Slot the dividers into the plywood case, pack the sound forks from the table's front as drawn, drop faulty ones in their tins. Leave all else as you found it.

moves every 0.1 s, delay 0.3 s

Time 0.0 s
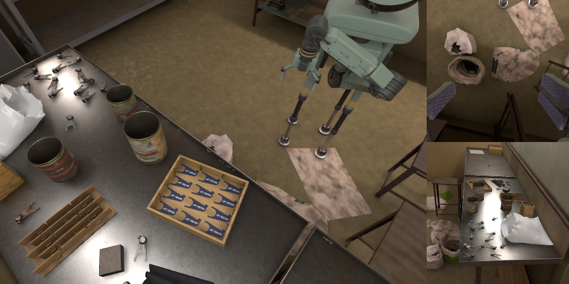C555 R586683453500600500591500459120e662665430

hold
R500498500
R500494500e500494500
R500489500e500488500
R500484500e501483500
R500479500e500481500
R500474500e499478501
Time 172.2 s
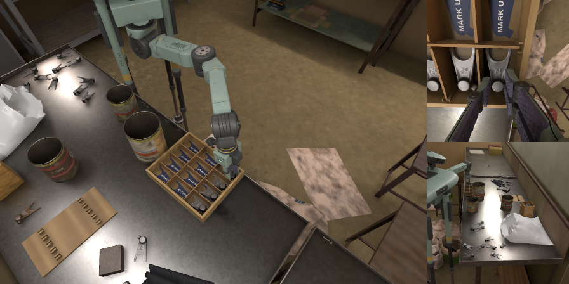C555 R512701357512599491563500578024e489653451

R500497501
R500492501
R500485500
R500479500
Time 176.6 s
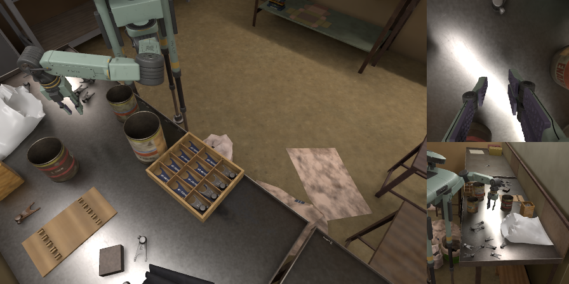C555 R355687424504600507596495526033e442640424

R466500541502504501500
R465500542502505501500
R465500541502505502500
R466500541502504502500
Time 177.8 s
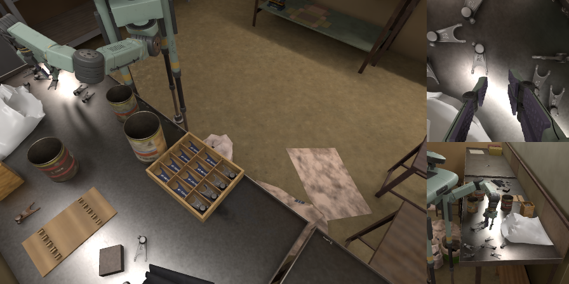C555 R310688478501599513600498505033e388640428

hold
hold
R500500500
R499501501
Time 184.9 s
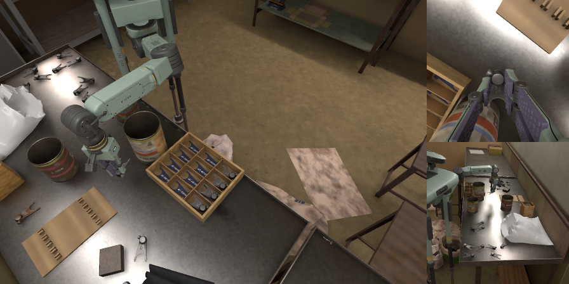C555 R418687352508600496401509507020e458637432

R554500492495473501500
R555500493495474501500
R553501494496475501500
R545503495496478501500
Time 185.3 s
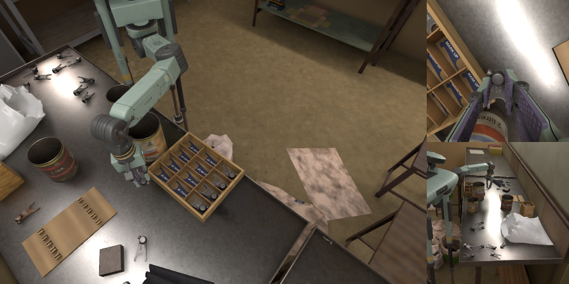C555 R440687344509599494406507465020e462638433

R536503495497482500500
R524502497498489500500
R513502498499494500500
R505501500499497500500
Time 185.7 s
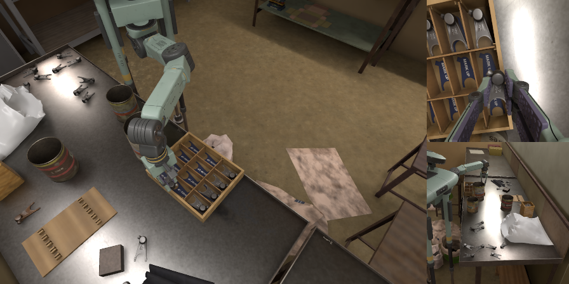C555 R463688341510599491426502433020e467640436

hold
hold
hold
R499506500
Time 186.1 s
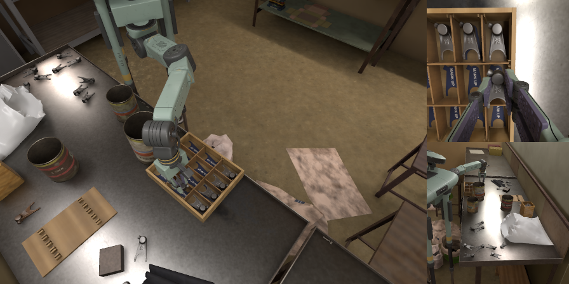C555 R470689340511599491434500425020e468641436

R499513500500501500500
R500518500
R500519500
R500518500
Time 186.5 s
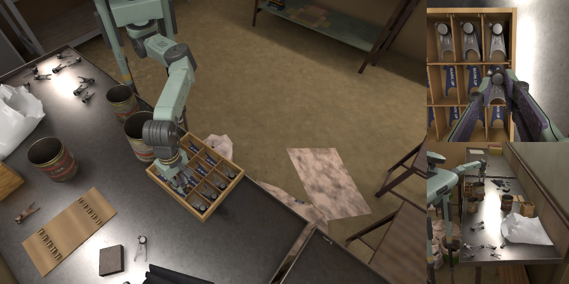C555 R470690340511599490434500425020e469641436

R501515500
R500510500
R500506500
R500503500
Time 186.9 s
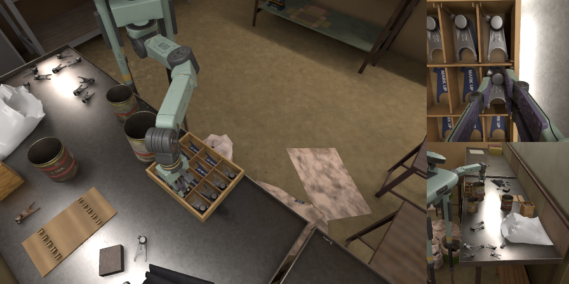C555 R470698340511599490434500425020e471644436

R500501500
hold
hold
R500500500500500500510
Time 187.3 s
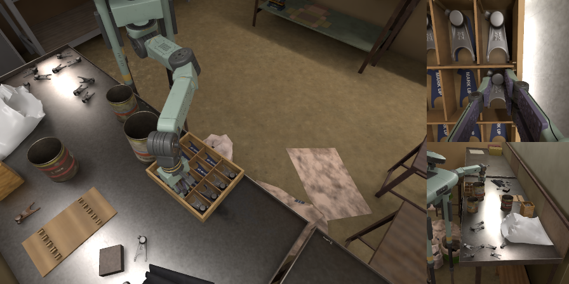C555 R470701340511599490434500425020e472646436

hold
hold
R499500499
hold
R499500499500500500493
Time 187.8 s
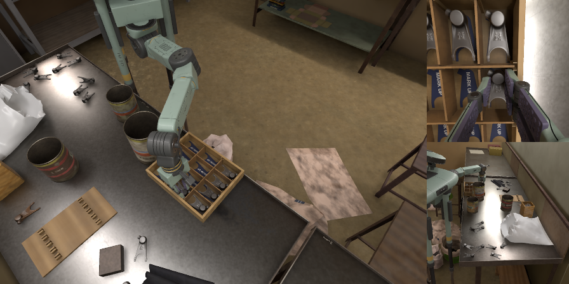C555 R470701341511599490434500425024e472646436

R499497499
R499491499
R499484500
R500480501
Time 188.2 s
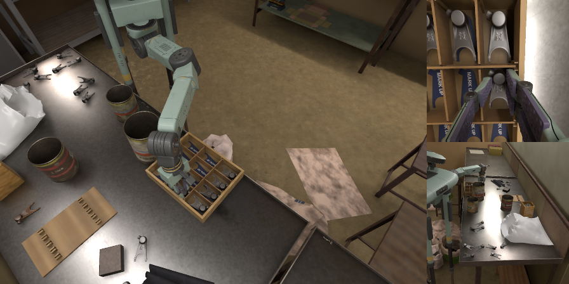C555 R470701341511599490434500425027e472646436

R495477501500501500500
R487477501501503500500
R473481503501505500500
R457489504500507500500
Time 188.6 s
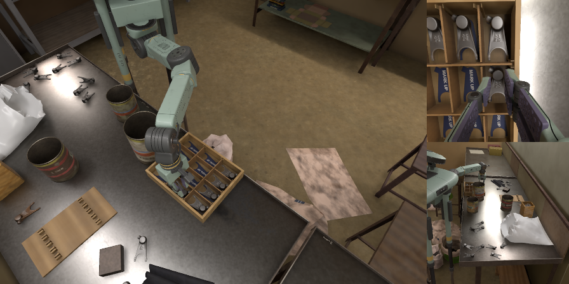C555 R470695340511599490434500425022e470643436

R448496506500507500511
R444499506501507500500
R445500506501507500500
R443500507501508501500
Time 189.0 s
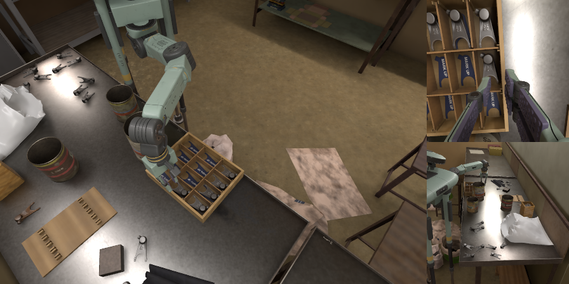C555 R459687342510599490429500430022e468639436

R446500510501508501500
R446500514501508501500
R448500519500507500500e494501496
R451500524500507500500e498505497
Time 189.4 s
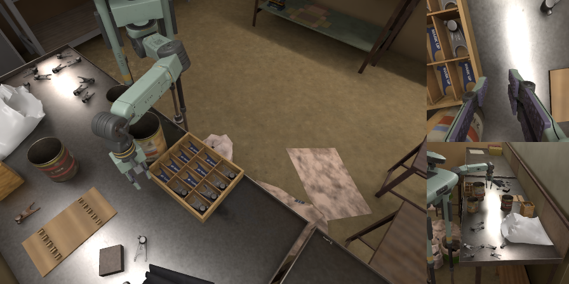C555 R434687345509599490422501438033e463636434

R453500529501508501500e499502499
R457500532501508501500
R460500537501508501500e501501500
R464500541500507501500e504507499
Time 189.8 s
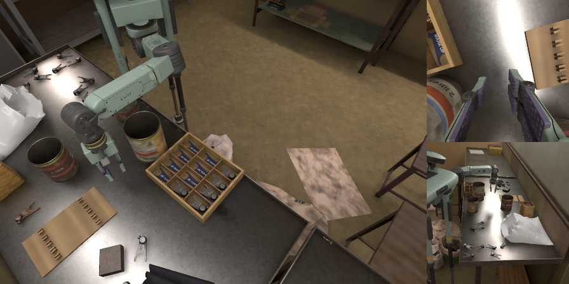C555 R411687353508599489415501448033e460636432

R467500542500507501500e504504500
R468500544501507501500
R468500545501507500500
R468500545501507500500
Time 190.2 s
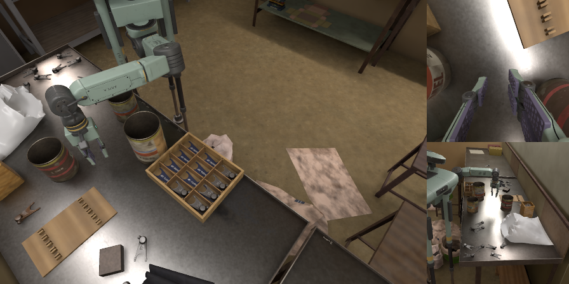C555 R394687369506599488409500458033e460637433

R468500545501507501500e492498497
R468500545501507501500e490511490
R468500545501508500500e485511488
R468501544501508500500e481501491
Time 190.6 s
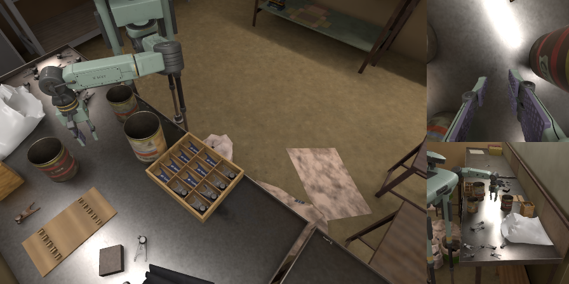C555 R380687389504599487405500468033e459634433

R467500546501507500500e478495493
R468500545501507500500
R468500545501507500500
R467500546500507501500e469495493
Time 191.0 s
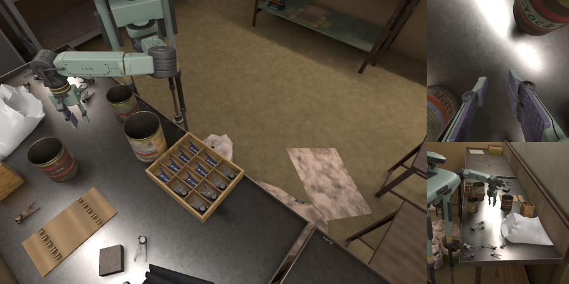C555 R366687409503599487402500479033e453636429

R467500546500507501500e464509487
R468500545501508500500e460509488
R468500544501507500500e459498495
R467500546500507500500e457492500
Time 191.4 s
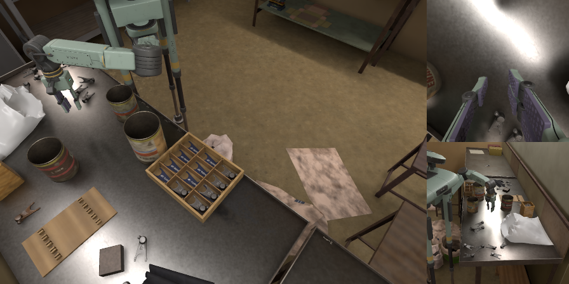C555 R352687429501599487401500489033e441633427

R468500545500507501500e456493502
R468500545500508501500e452503501
R468500545500508500500e447510502
R468500545500507500500e448506507
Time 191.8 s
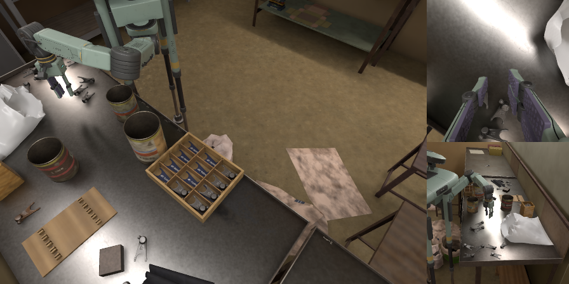C555 R338687449500599487400500501033e422633424

R467500545500507500500
R468500544500507501500
R469500545500507501500
R468500545500507501500
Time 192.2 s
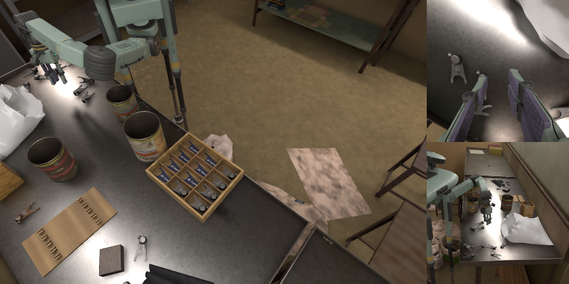C555 R324687468498599487401500512033e399635426

R467502546500508500500e454501526
R469504543500507500500e457505527
R473508538500506501500
R477512532500506501500
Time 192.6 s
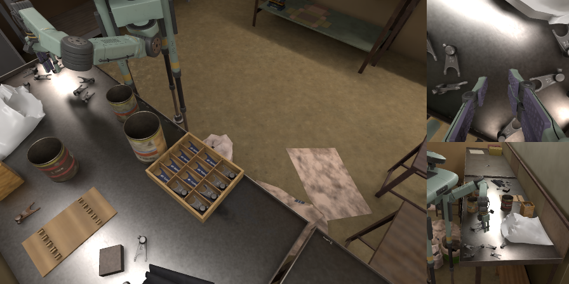C555 R310687488497599486403500522033e379632436

R483512523500505501500
R491509512
R496505504
hold
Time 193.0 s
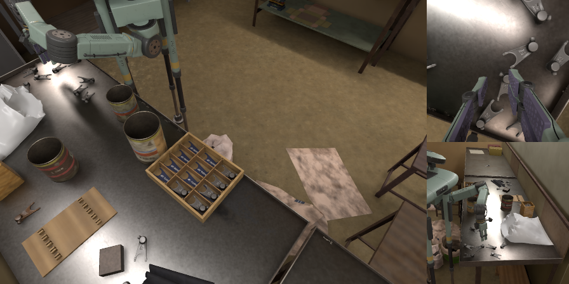C555 R297691507496599486406501533033e360634450

hold
hold
hold
R500505500500501500500
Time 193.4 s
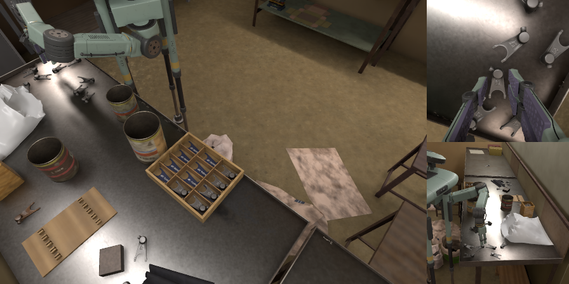C555 R296693509495599486406500534033e359635450

R500510501500502500495
R501515501
R501516500500501500500
R500515499
R500512500
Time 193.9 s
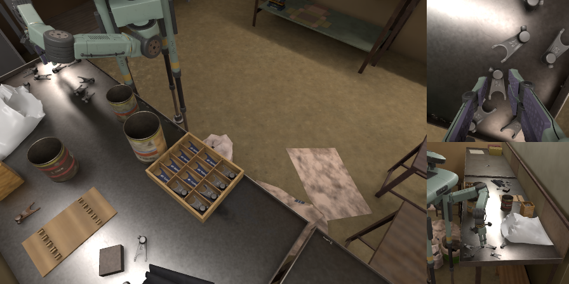C555 R296695509495599486406500535032e359636450

R500508501
R500505500500500500494
R500503499
R500502499
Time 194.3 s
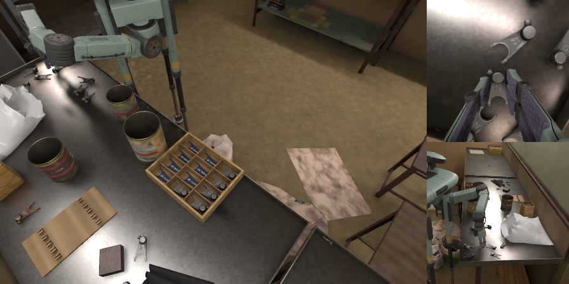C555 R296701509495599486407500536028e358639449

hold
R500501500
R500501500501500500494
hold
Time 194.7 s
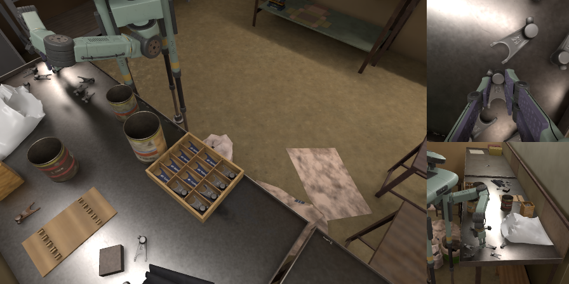C555 R296703509495599486407500536022e358639449

R500500500500500500494
hold
hold
hold
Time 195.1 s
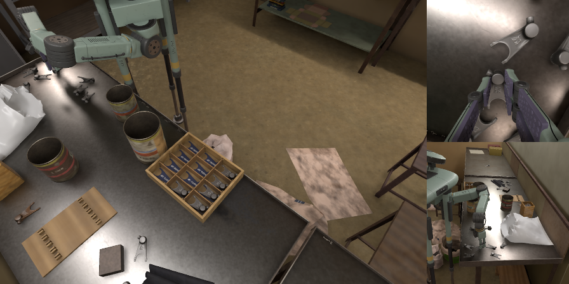C555 R296703509495599487407500536021e358640449

R500493500
R500485500
R500477500
R500473500
R503470496500498500500
